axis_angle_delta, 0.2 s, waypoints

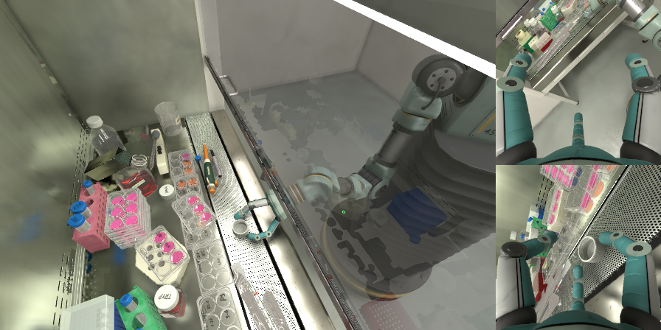R 498 -569 50, 64 -66 -39, -27 29 -92, 72, tips 0 -45 147, 38 22 147, -38 22 147. L 402 19 229, 34 -79 -50, -91 -41 2, 142, tips 0 82 147, 71 -41 147, -71 -41 147. Camera 792 -430 677, -60 -27 -76, -42 91 1

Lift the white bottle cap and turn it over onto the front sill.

right position: 0.8 -0.9 -1.1; rotation: -0.84 -0.54 0.01 1.9; gripper: 7.3; thumb: 0.0 -0.1 0.0; index: 0.0 0.0 0.0; middle: 0.0 0.0 0.0
left position: 0.0 0.0 0.0
